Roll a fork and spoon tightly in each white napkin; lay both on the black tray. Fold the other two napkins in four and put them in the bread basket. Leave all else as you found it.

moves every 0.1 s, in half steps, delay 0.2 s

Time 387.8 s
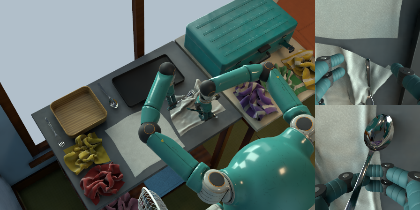C558 R565911495500600500552500414000t500494628i512503630m488503630e634856520 L522899505502600496448505585070t500544646i512457647m488457647e502849435

R479508538
R484514531
R488514523
R495510516
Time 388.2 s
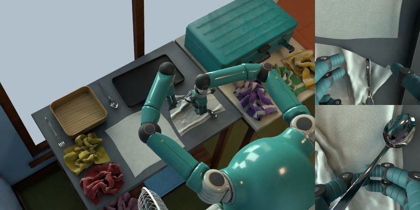C558 R560913504500600500552500414000t500494628i512503630m488503630e632857520 L522899505502600496448505585070t500544646i512457647m488457647e502849435

R498504506t500502499
Ri500498499
Rm500498499
hold
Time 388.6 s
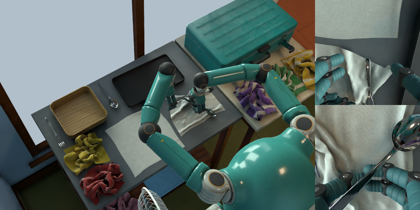C558 R559914507500600500552500414000t500495628i512503630m488503630e632858519 L522899505502600496448505585070t500544646i512457647m488457647e502849435

hold
R498500500500496500500
R498500498500490500500t500502499
R496500498500486500500
R496500498500486500500
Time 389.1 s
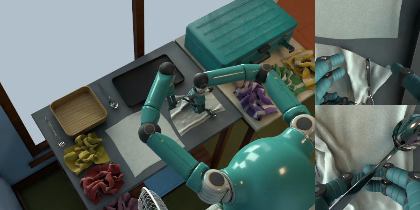C558 R559914506500600500553500415000t500495628i512503630m488503630e631858519 L522899505502600496448505585070t500544646i512457647m488457647e502849435

R494500498500484500500e498490500
R494500496500484500500
R496500498500484500500i500497498
R496500498500484500500t500503498m500497498
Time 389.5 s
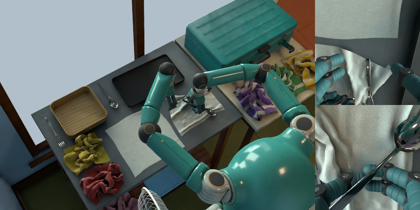C558 R558914506500600500563500422000t500495628i512503630m488503630e631857519 L522899505502600496448505585070t500544646i512457647m488457647e502849435

R494500498500484500500
R494500498500484500500
R496500498500484500500
R496498498500484500500
